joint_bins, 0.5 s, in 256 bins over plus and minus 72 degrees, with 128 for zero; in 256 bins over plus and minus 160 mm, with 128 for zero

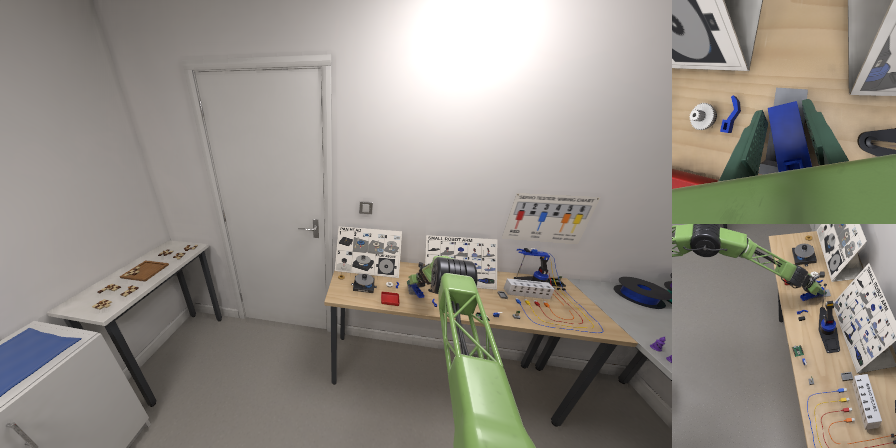R joints 4 80 50 53 19 110, 1277 -32 29, 62 21 -75, 32 -95 0, 46. Torso joints 816. Base. Camera 31 211 970, 89 16 -42, 18 -98 0

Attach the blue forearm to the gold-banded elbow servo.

128 128 128 128 128 128 2 128 128 128 128
